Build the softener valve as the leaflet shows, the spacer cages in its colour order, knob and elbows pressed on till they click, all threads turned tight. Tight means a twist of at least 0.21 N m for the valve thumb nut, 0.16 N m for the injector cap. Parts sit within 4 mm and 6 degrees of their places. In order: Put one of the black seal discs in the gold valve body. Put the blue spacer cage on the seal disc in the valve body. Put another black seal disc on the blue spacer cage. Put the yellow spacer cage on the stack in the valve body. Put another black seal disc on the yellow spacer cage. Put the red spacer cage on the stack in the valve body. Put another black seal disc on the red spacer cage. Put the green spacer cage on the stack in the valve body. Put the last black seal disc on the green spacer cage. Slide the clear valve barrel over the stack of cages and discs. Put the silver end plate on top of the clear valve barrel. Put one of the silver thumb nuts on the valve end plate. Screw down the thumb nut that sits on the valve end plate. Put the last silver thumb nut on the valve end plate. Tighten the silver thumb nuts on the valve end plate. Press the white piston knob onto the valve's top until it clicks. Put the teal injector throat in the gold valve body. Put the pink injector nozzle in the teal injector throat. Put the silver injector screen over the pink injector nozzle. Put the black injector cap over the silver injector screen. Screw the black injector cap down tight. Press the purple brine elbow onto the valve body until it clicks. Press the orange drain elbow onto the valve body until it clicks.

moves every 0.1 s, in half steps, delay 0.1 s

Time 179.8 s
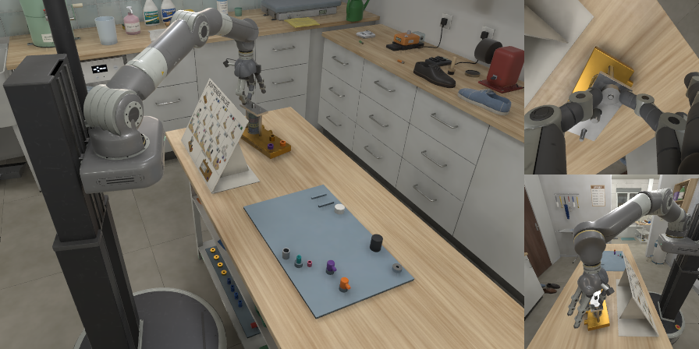C535 R482693672500600500561500579021t500476675i530599675m500520677r470601674e441597586

R500500500500602500500
R500500500502602501500
R500500500502602501500i500498501m500489496r500498500
R500500500500602500500
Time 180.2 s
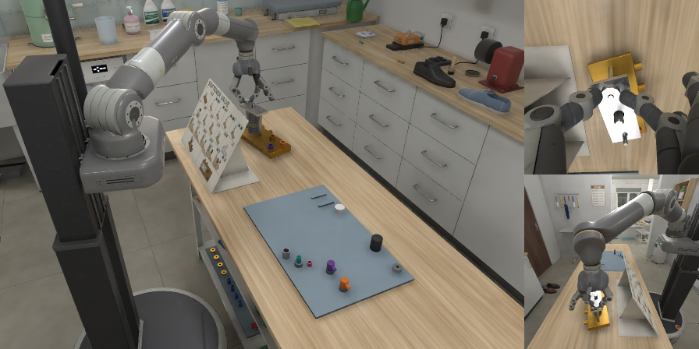C535 R482693672500600500599500513021t500476675i530598675m500520677r470600675e438597587

R500500500500572500500i500497501r500498501
R500500500500528500500t500508498m500490497r500497501
R500498500t500503499i500500499m500495498r500499501
R500496500500500500500t500499500i500502499m500499500r500501500
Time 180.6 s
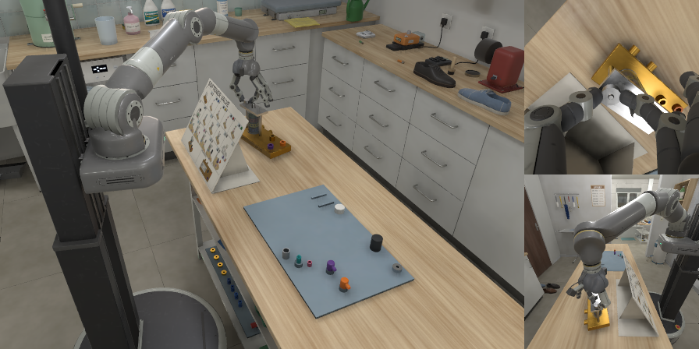C535 R482693672500600500596500470021t500476675i530595676m500520677r470596676e437597588

R500490500t500498500m500501500r500502499
R500484500500498500500t500497500m500502500
R500486500500468500500t500496500m500504500
R500494500500424500500t500496500i500510495m500506500r500510494
